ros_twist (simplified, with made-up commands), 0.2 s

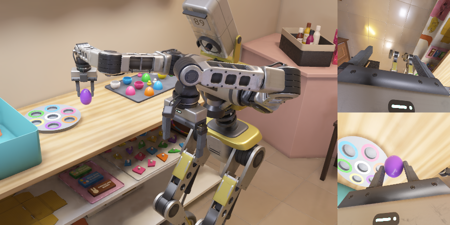R 264 -558 123, -1 0 -100, -77 64 1, 50. L 499 235 328, 0 0 -100, 0 -100 0, 110. Base. Camera 1180 801 882, -65 -60 -46, -69 72 5

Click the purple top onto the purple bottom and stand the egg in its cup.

right_twist: {linear: {x: 0.245, y: -0.006, z: -0.003}, angular: {x: 0.00, y: 0.00, z: 0.00}}
right_gripper: {position: 0.044}
left_twist: {linear: {x: 0.000, y: 0.000, z: 0.000}, angular: {x: 0.00, y: 0.00, z: 0.00}}
left_gripper: {position: 0.110}
cmd_vel: {linear: {x: 0.000, y: 0.000}, angular: {z: 0.00}}
